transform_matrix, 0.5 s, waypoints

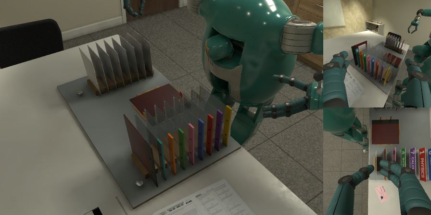R 219 -455 339, 2 42 -91, 100 -8 -2, 12, tips 0 -15 145, 12 14 146, -12 14 146. L 328 335 403, 40 -87 -27, -89 -44 9, 126, tips 0 75 145, 12 -74 147, -12 -74 147. Base. Camera 992 632 947, -48 -57 -67, -76 65 0
right matrix: 0.079 0.997 0.016 0.219 0.902 -0.078 0.424 -0.455 0.424 -0.019 -0.906 0.339; gripper: 0.012; thumb: 0.000 -0.015 0.145; index: 0.012 0.014 0.146; middle: -0.012 0.014 0.146
left matrix: 0.196 -0.893 0.404 0.328 -0.207 -0.441 -0.874 0.335 0.959 0.088 -0.271 0.403; gripper: 0.126; thumb: 0.000 0.075 0.145; index: 0.012 -0.074 0.147; middle: -0.012 -0.074 0.147
base: 0.000 0.000 0.000

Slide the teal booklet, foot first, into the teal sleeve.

right matrix: 0.127 0.992 0.028 0.212 0.879 -0.125 0.461 -0.459 0.461 -0.034 -0.887 0.246; gripper: 0.013; index: 0.012 0.015 0.146
left matrix: 0.197 -0.893 0.404 0.328 -0.207 -0.441 -0.874 0.335 0.958 0.089 -0.271 0.403
